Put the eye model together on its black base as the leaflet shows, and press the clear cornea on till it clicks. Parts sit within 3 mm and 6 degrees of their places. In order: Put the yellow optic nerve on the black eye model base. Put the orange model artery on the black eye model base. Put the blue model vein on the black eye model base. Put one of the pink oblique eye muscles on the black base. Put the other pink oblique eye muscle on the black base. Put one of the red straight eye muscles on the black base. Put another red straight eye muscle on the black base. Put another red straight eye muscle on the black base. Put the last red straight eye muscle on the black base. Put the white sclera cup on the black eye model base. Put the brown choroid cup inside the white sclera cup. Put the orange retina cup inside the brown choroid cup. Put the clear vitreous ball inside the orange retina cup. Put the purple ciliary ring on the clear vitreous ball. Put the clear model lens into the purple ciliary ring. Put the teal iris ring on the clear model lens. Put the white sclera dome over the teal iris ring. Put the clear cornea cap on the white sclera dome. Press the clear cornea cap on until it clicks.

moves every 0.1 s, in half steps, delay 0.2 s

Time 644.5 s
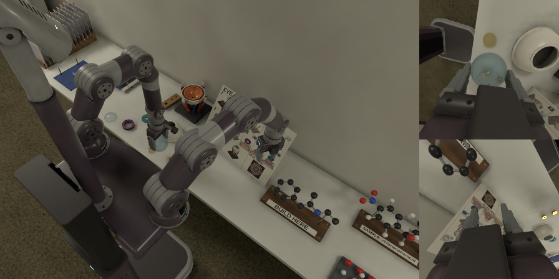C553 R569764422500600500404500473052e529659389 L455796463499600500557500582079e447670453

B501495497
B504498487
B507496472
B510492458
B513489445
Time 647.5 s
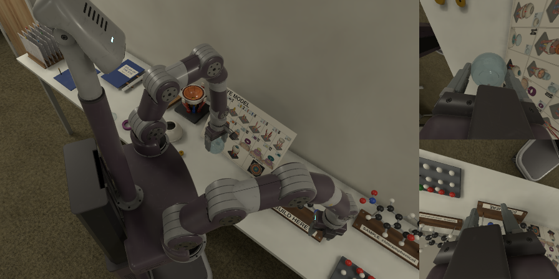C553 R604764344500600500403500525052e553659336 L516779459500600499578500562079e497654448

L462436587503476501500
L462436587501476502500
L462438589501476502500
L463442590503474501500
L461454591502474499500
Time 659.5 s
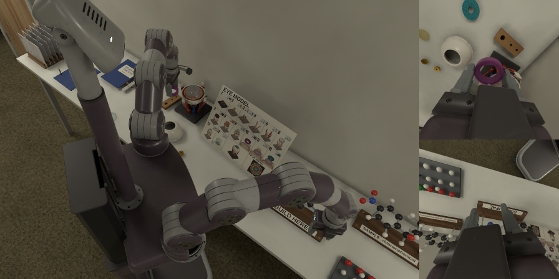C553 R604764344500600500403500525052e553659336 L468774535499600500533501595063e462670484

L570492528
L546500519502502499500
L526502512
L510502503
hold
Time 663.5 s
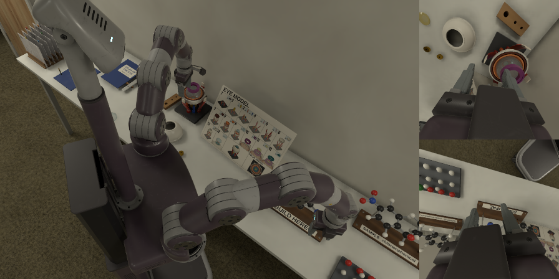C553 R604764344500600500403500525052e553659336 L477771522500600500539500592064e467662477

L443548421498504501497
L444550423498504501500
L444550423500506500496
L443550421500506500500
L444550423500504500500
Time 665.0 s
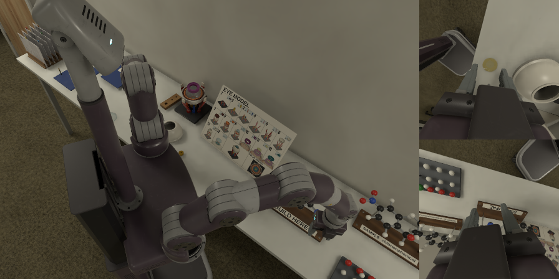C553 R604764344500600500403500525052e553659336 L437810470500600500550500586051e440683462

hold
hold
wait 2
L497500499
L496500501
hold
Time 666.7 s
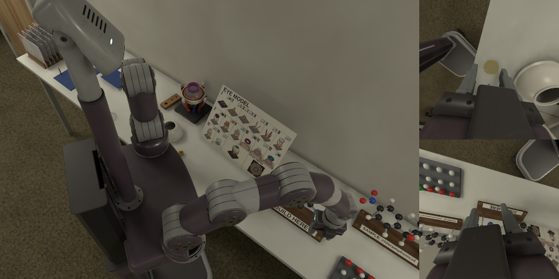C553 R604764344500600500403500525052e553659336 L437810471499600500550500586051e440684461

L507526502
L504528500
L502524499
L500516500
L500510500
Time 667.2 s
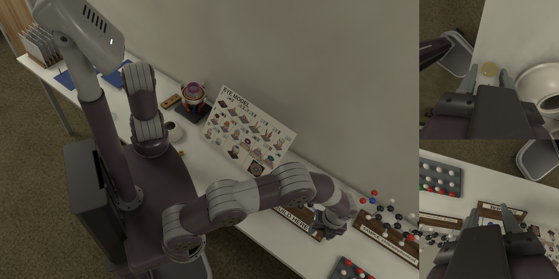C553 R604764344500600500403500525052e553659336 L439816471499600500550501586051e441691461

L499504498
hold
hold
L499496498
L499492498498500501483
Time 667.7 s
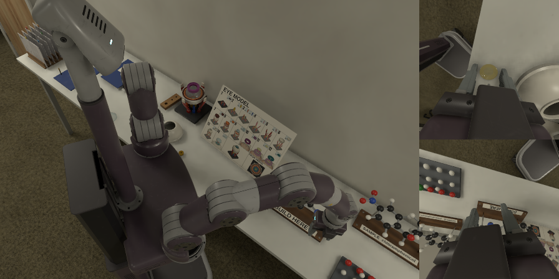C553 R604764344500600500403500525052e553659336 L439818472500600500550500586051e441692461

hold
hold
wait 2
L497498499500498500494
L497494499
L500482500
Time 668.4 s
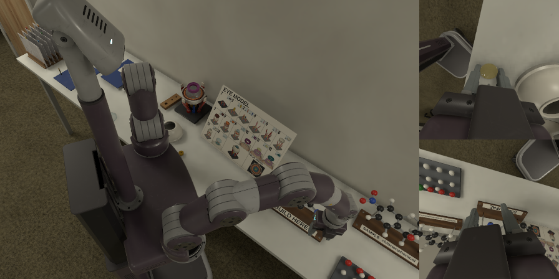C553 R604764344500600500403500525052e553659336 L439817472499600499550501587038e442691460

L503466503
Re500502500 L510450516e502450529
Re500504500 L517442530499498498500e508440546
L531440548499496498500
L540440562500496500500
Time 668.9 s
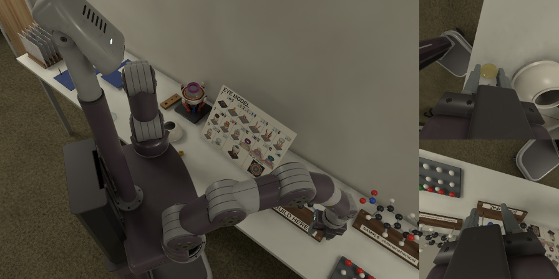C553 R604764344500600500403500525052e553660336 L440809474499600500549501587038e443681464

L545444571500496500500
L550444578500496500500
L551446579499494498500
L551448579501494497500
L548450578501494497500
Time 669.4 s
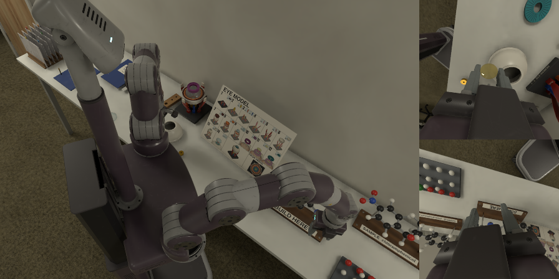C553 R604764344500600500403500525052e553660336 L452794491499600500546501589038e454670468

L549448580500494500500
L551446579500494500500
L551448579
L550450578502496499500
L549450580502494499500
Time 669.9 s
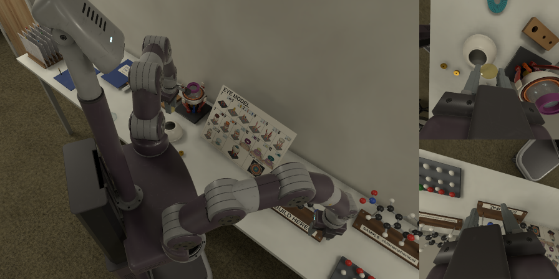C553 R604764344500600500403500525052e553660336 L466780512499600499541501591038e461667472

L549456580500494500500
Re500504500 L551466579500494500500e527520539
L546478573502494499500
L537492559
L525500540502498499500
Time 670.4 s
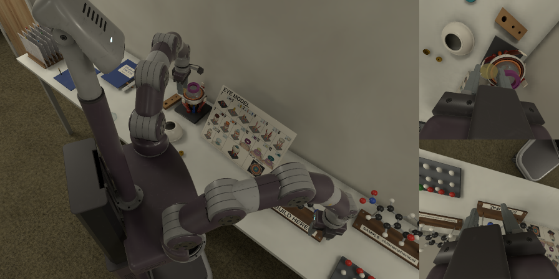C553 R604764344500600500403500525052e553660336 L480769533499600499536501593038e469672480

L515502522502498499500
Re500504500 L505500509e505506509
Re500506500 Le502498506
hold
hold
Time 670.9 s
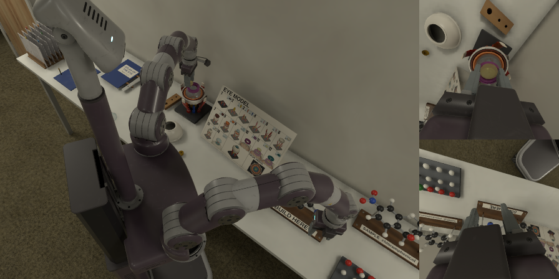C553 R604764344500600500403500525052e552660336 L485770542499600500534501594038e471676484

hold
hold
hold
L499496496
hold
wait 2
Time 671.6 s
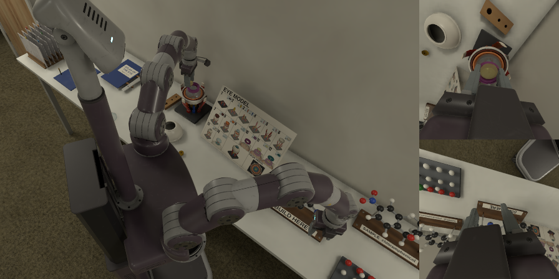C553 R604764344500600500403500525052e552660336 L485770541499600500534501594038e471676484

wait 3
L504500494
L509502495
L515506494
Re500504500 L519508493e512500504
L518510491
L516510492
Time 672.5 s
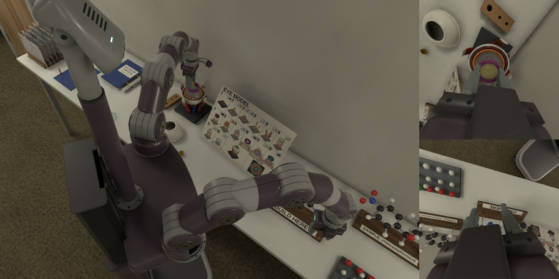C553 R604764344500600500403500525052e552660336 L488771541499600500534501594038e473677484

L509508495
L503504497
hold
hold
L499498496500500500510
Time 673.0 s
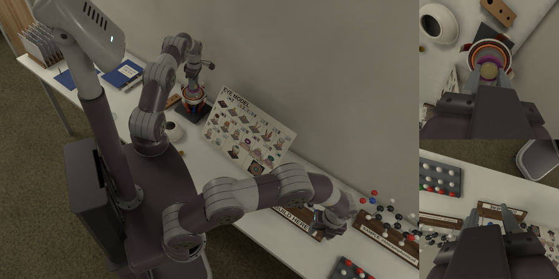C553 R604764344500600500403500525052e552660336 L490774540500600500534500594038e474678485

L499498496500500500508
hold
hold
hold
L497490499
L497480497
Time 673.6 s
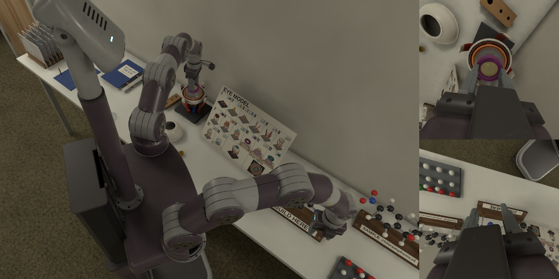C553 R604764344500600500403500525052e552660336 L490774540500600500534500594046e474677484

L487470494
L475470490500502500504
L454478485500506500500
L434494477500508500509
L418516473500510500500
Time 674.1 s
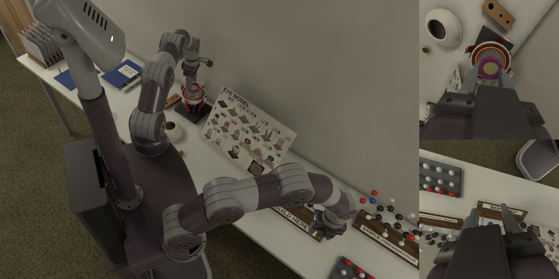C553 R604764344500600500403500525052e552660336 L485768538500600500536500593046e471672483

L410538469500512500513
L411552471500512500500
L412560470500510500504
L415564472500510500500
L418566473500510500503
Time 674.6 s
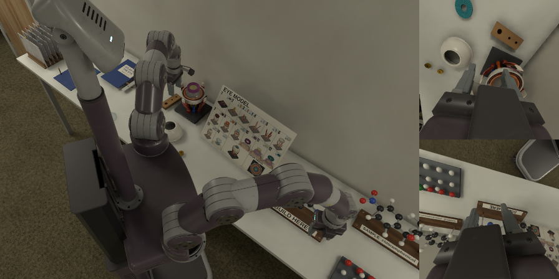C553 R604764344500600500403500525052e552660336 L462779532500600500545500589063e459672483

L418568473500510500500
L418566475501508502500
L416568474501508502500
L420566474500510500500
L430562477502510499500
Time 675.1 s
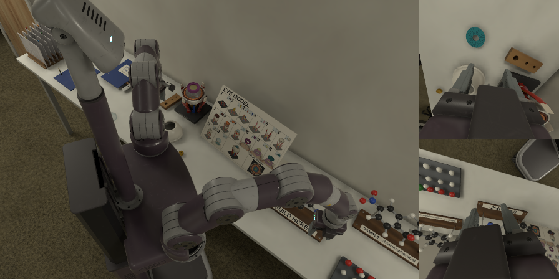C553 R604764344500600500403500525052e552660336 L440797526500600499553501585066e445683485

L442552481503506501500
L461536487501504502500
L476524492
hold
L497502497
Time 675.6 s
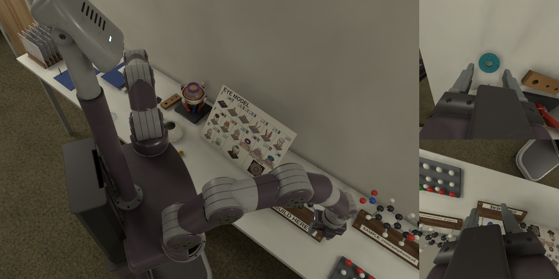C553 R604764344500600500403500525052e552661336 L427810522500600499558501582066e436694485

L499498498
hold
hold
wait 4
L499502498
L502508499
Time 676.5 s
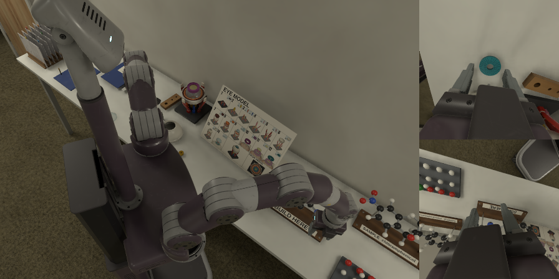C553 R604764344500600500403500525052e552661336 L427810522500600499557501582066e436694485

L504518499
L504524499
L502526499
L500522500
L499514498
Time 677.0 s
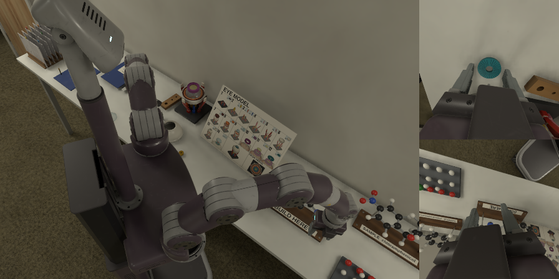C553 R604764344500600500403500525052e552661336 L428816522500600499557501582066e436700486

L499506498
L499502496
hold
hold
L499494496
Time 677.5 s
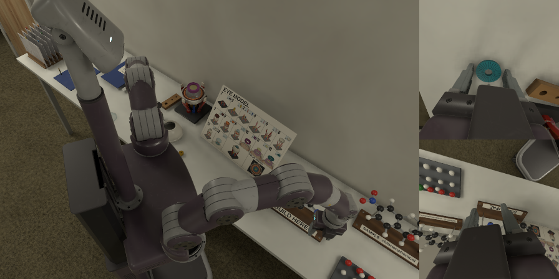C553 R604764344500600500403500525052e552661336 L428818522500600500557500582066e436702486

L499490496500500500483
hold
L499496498
hold
hold
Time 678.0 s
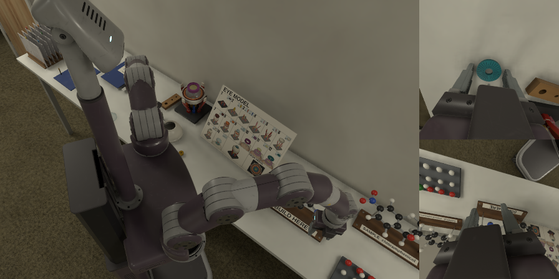C553 R604764344500600500403500525052e552661336 L428817522500600500557500582066e436701486

L499496498
L499492498
L501478497
L506462500500498500492
L518444504
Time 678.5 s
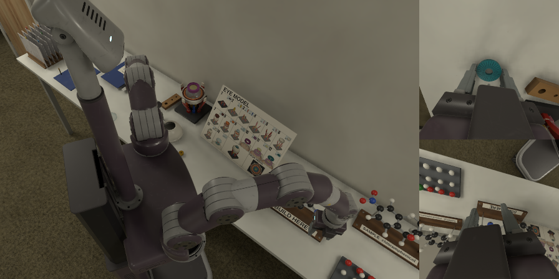C553 R604764344500600500403500525052e552661336 L428815522500600500557500582054e436699486

L533432509500496500500
L551426517500492500500
L566426523500490500500
L575426525497490499500
L580426526497490499500
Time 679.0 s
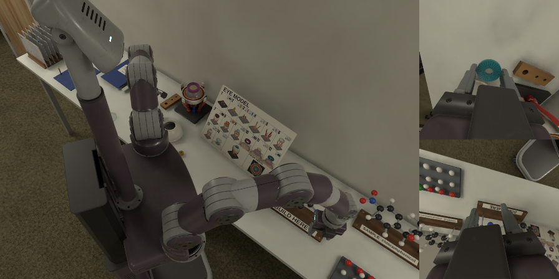C553 R604764344500600500403500525052e552661336 L438798526499600501553500585054e444684485

L580426526499490498500
L580428526500490500500
L582428525500488500500
L582430527499488498500
L585438528499488498500
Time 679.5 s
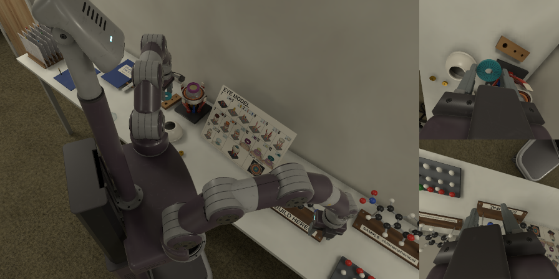C553 R604764344500600500403500525052e552660336 L460780533499600500545501589054e458673484

L586450530500490500500
L578468527502490499500
L566484523502490499500
L546496515
L526502507499498498500
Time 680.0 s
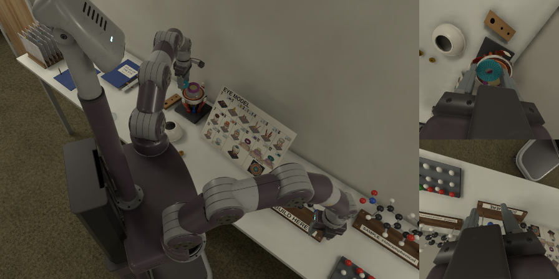C553 R604764344500600500403500525052e552660336 L481769540499600500536501593054e469673484

L511500502
hold
L499498496502500499500
L499498496
hold
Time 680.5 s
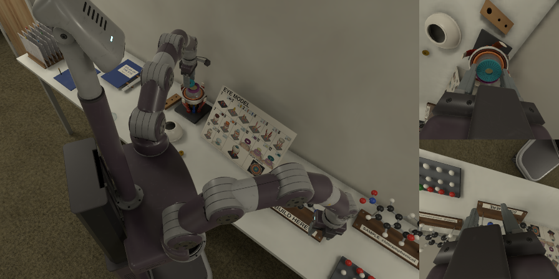C553 R604764344500600500403500525052e552660336 L485770541500600499535501594054e471675485

hold
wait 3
L503498497
L507500495
L512502493
L516504492
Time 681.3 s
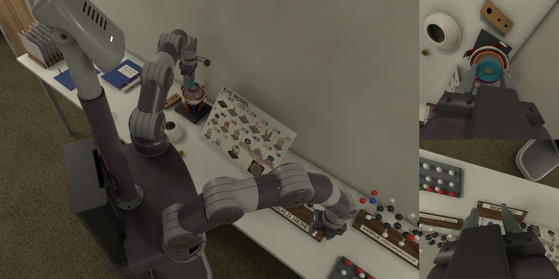C553 R604764344500600500403500525052e552660336 L486770541500600500535500594054e471675485

L516506492
L515506494
L509506497
L505508496
L500508496
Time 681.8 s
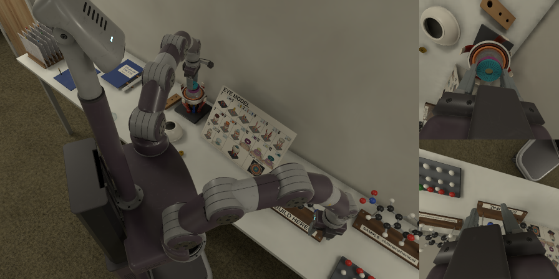C553 R604764344500600500403500525052e552660336 L490772540500600500535500594054e474676484

L499504496
hold
hold
L499498496
L499496496
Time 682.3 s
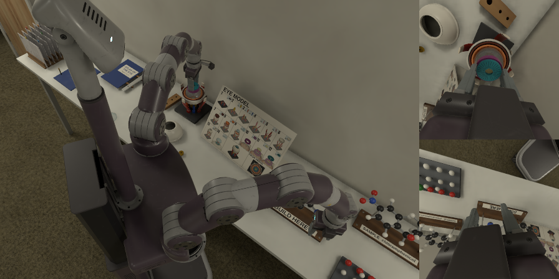C553 R604764344500600500403500525052e552660336 L490773540500600500535500594054e474677485

hold
L499498498
L499500496
L499502496
hold
hold
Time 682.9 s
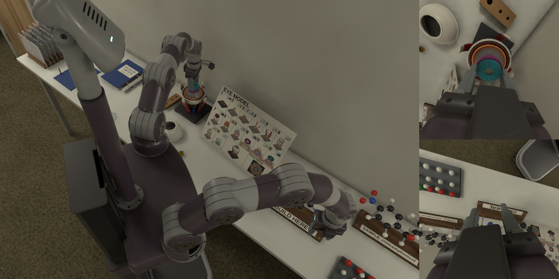C553 R604764344500600500403500525052e552660336 L490773540500600500535500594054e474677484

L499498496
L499496496
L497494499
L496496500
L496500500
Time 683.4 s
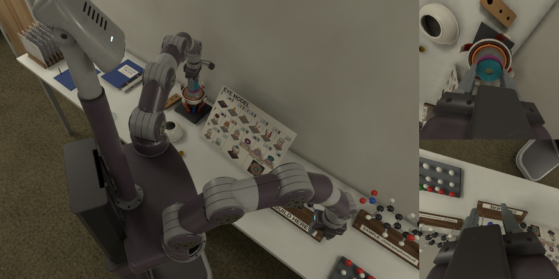C553 R604764344500600500403500525052e552660336 L490773540500600500535500594054e474677484

L497502499
hold
hold
L499500496500500500510
L499500496500500500508
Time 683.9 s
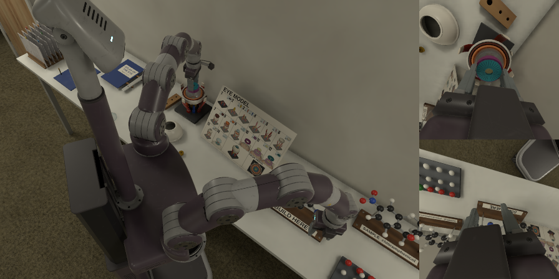C553 R604764344500600500403500525052e552660336 L490773540500600500535500594054e474677485

L499496498
L499488498
L496480495500498500495
L491472486500496500500
L482468475500494500489
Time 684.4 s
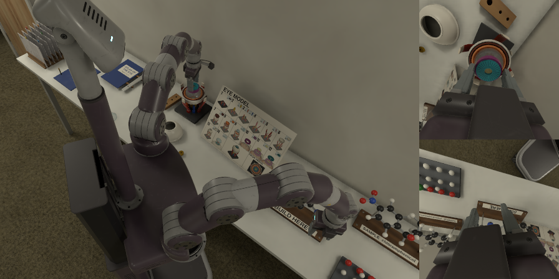C553 R604764344500600500403500525052e552660336 L490772540500600499534501594057e474676484

L468478454500490500500
L458494437500486500487
L448514423500482500500
L444534416500480500489
L444552418500482500500
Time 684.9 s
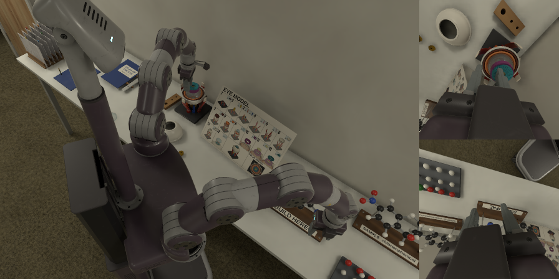C553 R604764344500600500403500525052e552660336 L481770528500600500524500597033e469665478

L448562423498482501493
L452570426498482501500
L453572430500482500500
L455566436500486500500
L463554445501488502500
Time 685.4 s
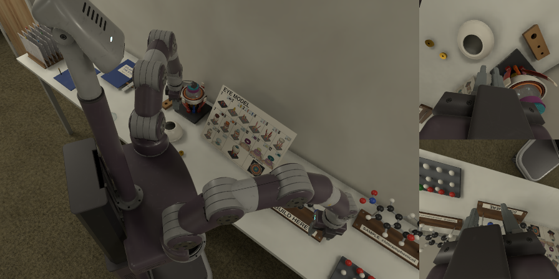C553 R604764344500600500403500525052e552660336 L467787508500600500507500600015e462668477

L473540461501490502500
L484524474500494500500
L491510486
L496502495
hold
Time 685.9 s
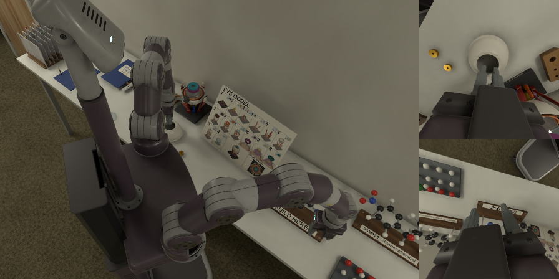C553 R604764344500600500403500525052e552660336 L461797500500600499500501600015e459673478

hold
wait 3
L499502498
L501508497
L500516496
L500520496
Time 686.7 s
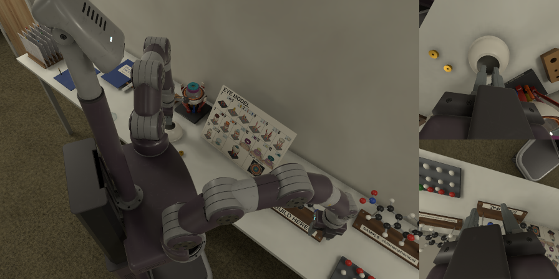C553 R604764344500600500403500525052e552660336 L461798500500600500500500600015e459674478

L499522496
L499520498
L499512498
L499506498500500500525
hold
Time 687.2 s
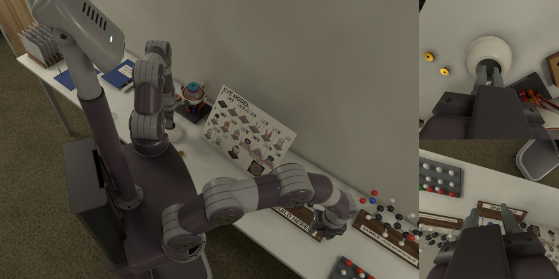C553 R604764344500600500403500525052e552660336 L461803499500600499500501600015e459679480

L499500498
hold
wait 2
L497488499
L497474499
L501450502502498499500
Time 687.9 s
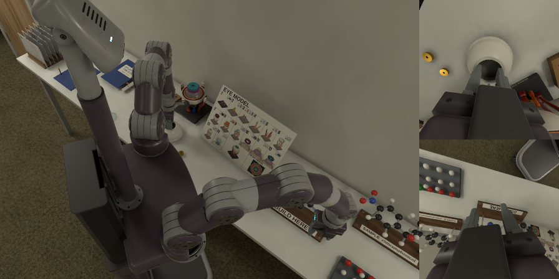C553 R604764344500600500403500525052e552661336 L461803499500600499500501600035e459679480

L504430505
L507412512500498500500
L507402519
L509398524500496500500
L513400529500496500500
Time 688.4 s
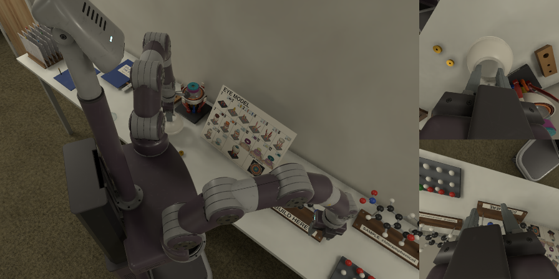C553 R604764344500600500403500525052e552660336 L462784502500600500499500600035e459663474

L518406538498494501500
L522414547498494501500
L527426561500492500500
L533440571500492500500
L536456581500490500500
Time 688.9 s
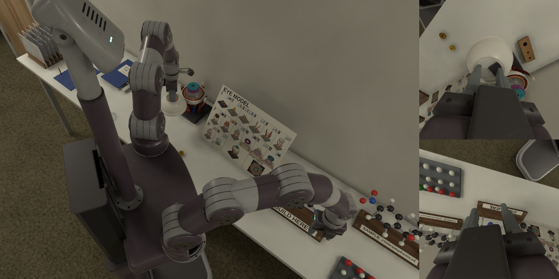C553 R604764344500600500403500525052e552660336 L468761513500600500493500600035e461651468

L537470584500490500500
L535482579502490499500
L531492567502492499500
L522498549502494499500
L515500529502496499500
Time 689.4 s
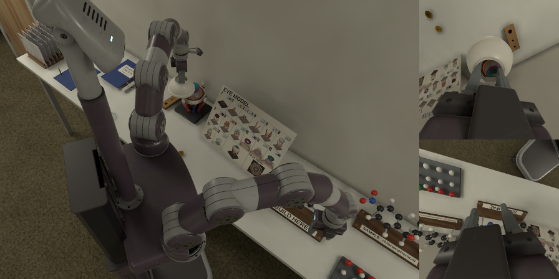C553 R604764344500600500403500525052e552660336 L478754534500600499485501599035e466659477

L506500511
hold
hold
hold
hold
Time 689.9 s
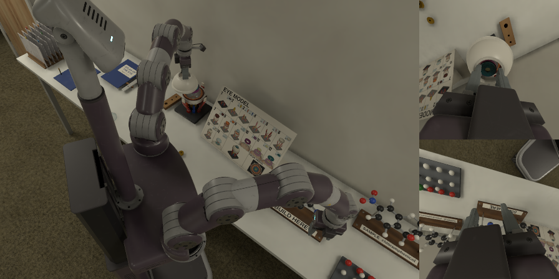C553 R604764344500600500403500525052e552660336 L480754538500600499483500599035e467662479

hold
L499496498
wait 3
L511500500
L522502502
L536510504
L541520506
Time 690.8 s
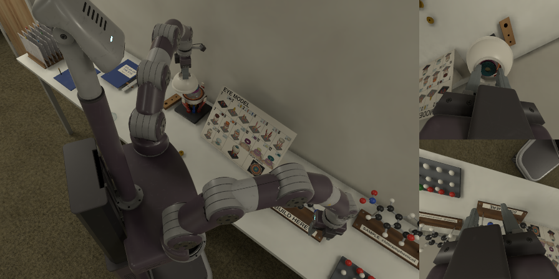C553 R603764344500600500403500525052e552660336 L482755538500600499483500599035e469663480

L534532505
L522538502
L513538500
L506536498
L501526497
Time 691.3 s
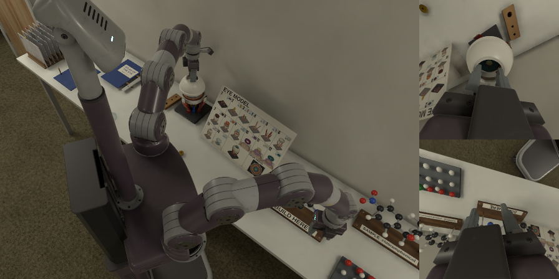C553 R604764344500600500403500525052e552660336 L490763540500600499483501599035e473671483

L499520498
L499514498
L499512496
L499508496
L497506499
